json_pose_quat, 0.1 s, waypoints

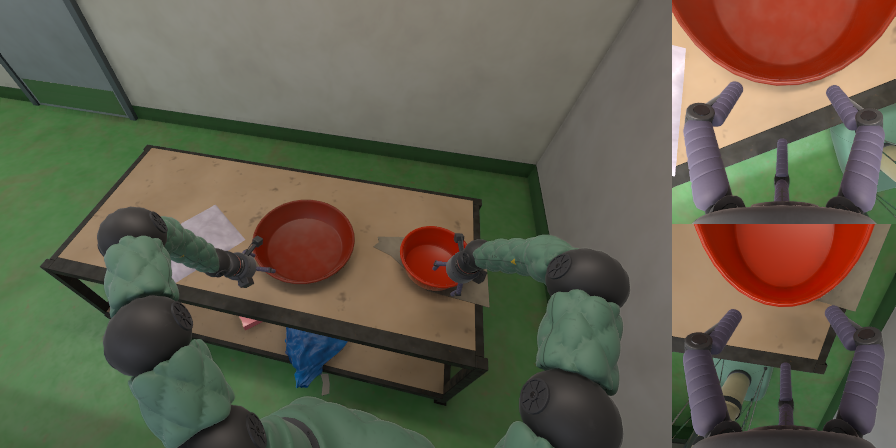R 653 -169 192, 26 7 -96, 71 -69 14, 95. L 515 438 153, 47 -13 -87, 10 -97 20, 95. Camera 47 24 1146, 58 18 -79, 29 -96 0
{"right": {"position": [0.653, -0.169, 0.192], "rotation": [0.020, 0.909, 0.395, 0.133], "gripper": 0.095}, "left": {"position": [0.515, 0.438, 0.153], "rotation": [0.086, 0.965, 0.073, 0.235], "gripper": 0.095}}

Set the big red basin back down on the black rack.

{"right": {"rotation": [0.015, 0.909, 0.395, 0.130]}, "left": {"position": [0.511, 0.439, 0.160], "rotation": [0.087, 0.965, 0.073, 0.236]}}
